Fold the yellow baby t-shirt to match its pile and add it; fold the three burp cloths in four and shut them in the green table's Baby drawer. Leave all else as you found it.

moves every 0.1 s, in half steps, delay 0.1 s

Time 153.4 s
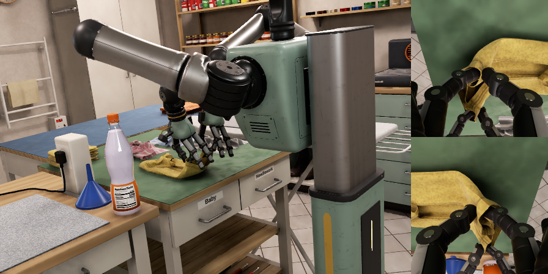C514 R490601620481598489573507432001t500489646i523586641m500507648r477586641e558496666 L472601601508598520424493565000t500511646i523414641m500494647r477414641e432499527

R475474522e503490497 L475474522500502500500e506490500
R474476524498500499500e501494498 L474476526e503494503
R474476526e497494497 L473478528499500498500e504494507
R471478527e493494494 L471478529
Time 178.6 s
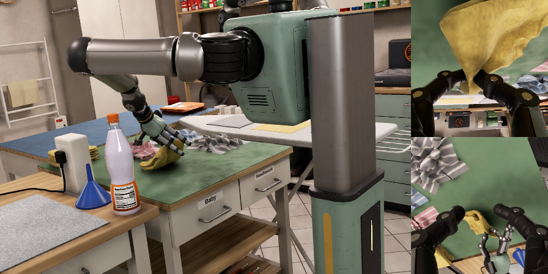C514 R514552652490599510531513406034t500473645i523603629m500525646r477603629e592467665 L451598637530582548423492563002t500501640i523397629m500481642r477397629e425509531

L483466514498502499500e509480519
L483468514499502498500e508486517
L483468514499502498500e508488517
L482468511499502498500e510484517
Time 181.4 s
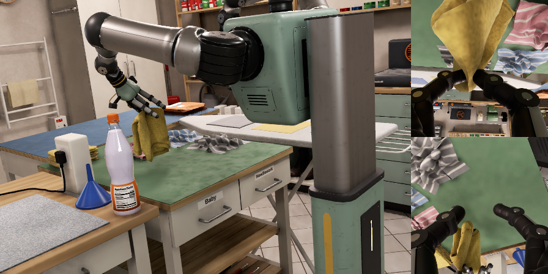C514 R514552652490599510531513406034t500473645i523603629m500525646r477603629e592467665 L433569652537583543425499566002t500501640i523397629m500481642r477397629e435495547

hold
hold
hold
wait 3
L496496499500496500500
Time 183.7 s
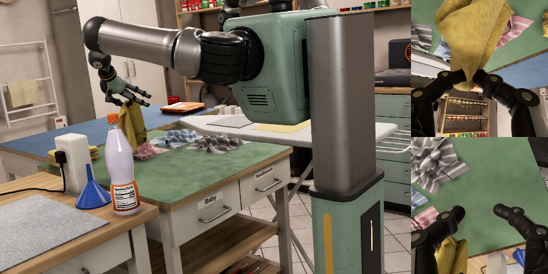C514 R514552652490599510531513406034t500473645i523603629m500525646r477603629e592467665 L412562661508580560401500513002t500501640i523395627m500481642r477397629e433498545

L479496507504478499500
L479498507504478499500
L477500506504478499500
L479498507505478497500
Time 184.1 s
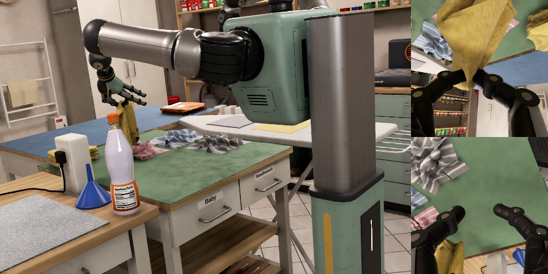C514 R514552652490599510531513406034t500473645i523603629m500525646r477603629e592467665 L406562663498578563400501494002t500501640i523395627m500481642r477397629e433500546

L479498507505478497500
L479498507504478499500
L479498507504478499500
L479498507505480497500
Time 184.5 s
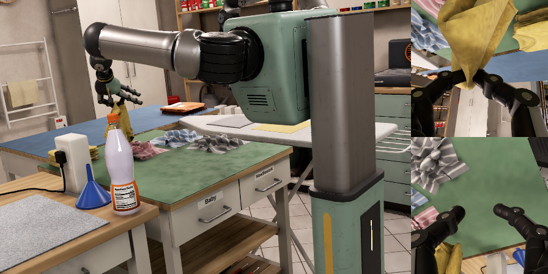C514 R514552652490599510531513406034t500473645i523603629m500525646r477603629e592467665 L401562665488576564403503478002t500500640i523395627m500481642r477397629e433502547

L479498507505480497500
L481498507504478499500
L481498507504478499500
L482498505502478499500
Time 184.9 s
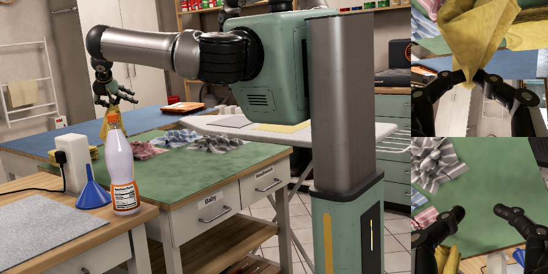C514 R514552652490599510531513406034t500473645i523603629m500525646r477603629e592467665 L396562667480574564407506464002t500500640i523395627m500481642r477397629e434503549

L480498505503478497500e514500523
L482498505505478497500
L480496505504478499500
L482498505504480499500
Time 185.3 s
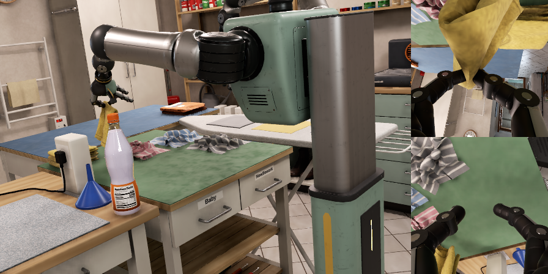C514 R514552652490599510531513406034t500473645i523603629m500525646r477603629e592467665 L391562669470573561415509448002t500500640i523395627m500481642r477397629e436503553

L482498505504480499500
L482498505504478499500
L484498506504478499500
L484498504504480499500
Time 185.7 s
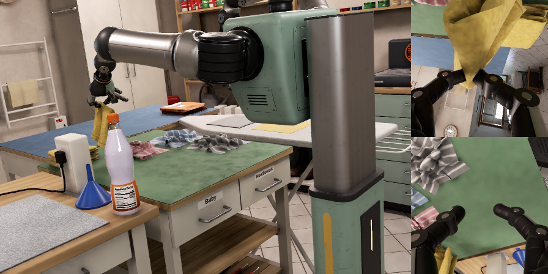C514 R514552652490599510531513406034t500473645i523603629m500525646r477603629e592467665 L387562670462572559423511437002t500500640i523395627m500481642r477397629e438505556

L487498502502482499500
L489498501502486499500
L494498500502490499500
hold
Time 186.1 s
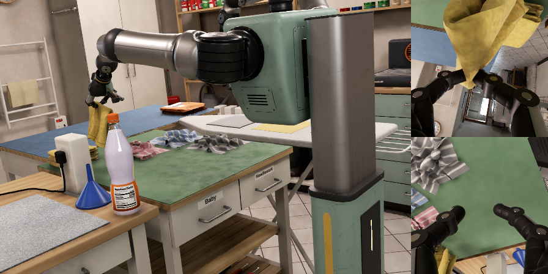C514 R514552652490599510531513406034t500473645i523603629m500525646r477603629e592467665 L384562672456571555432514428002t500500640i523395627m500481642r477397629e442506561

hold
hold
hold
L501496496
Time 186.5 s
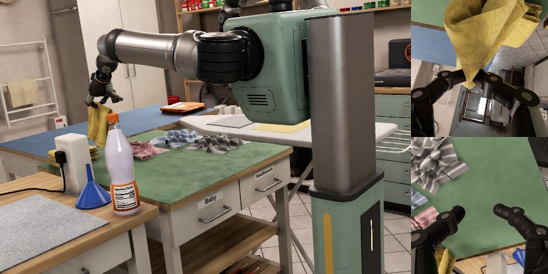C514 R514552652490599510531513406034t500473645i523603629m500525646r477603629e592467665 L383562672456571555433514427002t500500640i523395627m500481642r477397629e442506562

hold
L502496494
hold
hold
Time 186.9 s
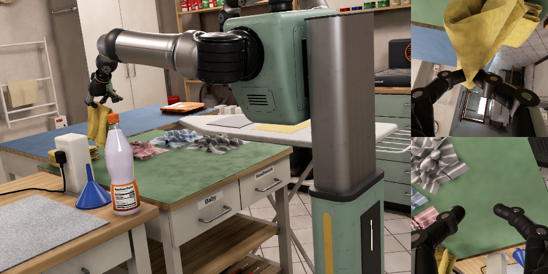C514 R514552652490599510531513406034t500473645i523603629m500525646r477603629e592467665 L383562672456571555433514427002t500500640i523395627m500481642r477397629e442506562

L501498496
hold
hold
hold
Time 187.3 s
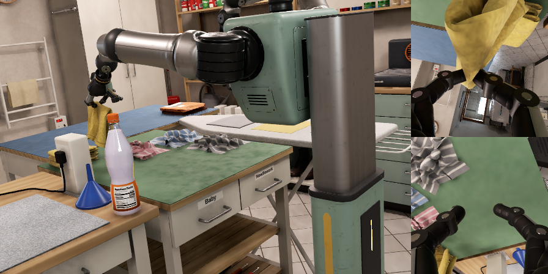C514 R514552652490599510531513406034t500473645i523603629m500525646r477603629e592467665 L383562672456571555433514427002t500500640i523395627m500481642r477397629e442506562

hold
hold
hold
hold
hold
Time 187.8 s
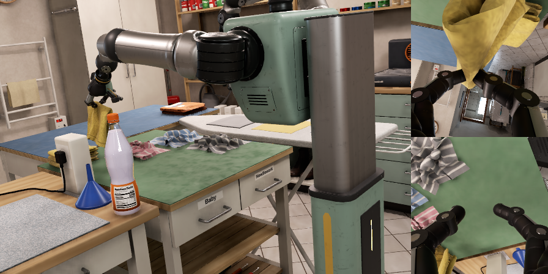C514 R514552652490599510531513406034t500473645i523603629m500525646r477603629e592467665 L383562672456571555433514427002t500500640i523395627m500481642r477397629e442506562

hold
hold
hold
L500498494
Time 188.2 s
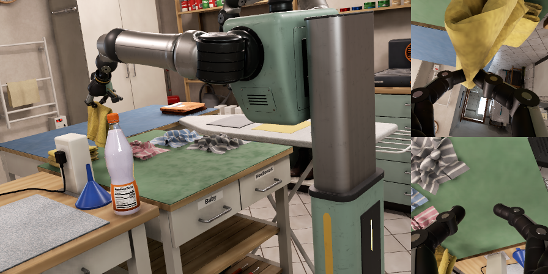C514 R514552652490599510531513406034t500473645i523603629m500525646r477603629e592467665 L383562672456571555433514427002t500500640i523395627m500481642r477397629e442506562

L498498491 B500500499
L497498489500498500500 B500500497
L495498488 B500501496
L494498486500498500500 B500501496
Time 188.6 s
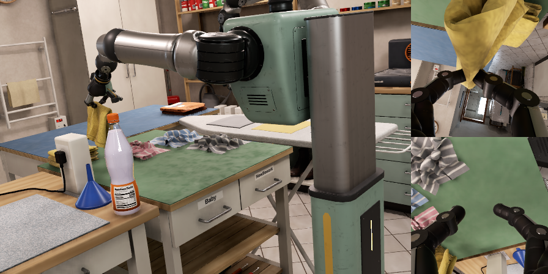C514 R514552652490599510530513406034t500473645i523603629m500525646r477603629e592467665 L383562671456571555433514427002t500500640i523395627m500481642r477397629e442506562

L490498483 B500501495
L489498480500496500500 B500501493
L490498478 B500501492
L488498476500496500500 B500501492
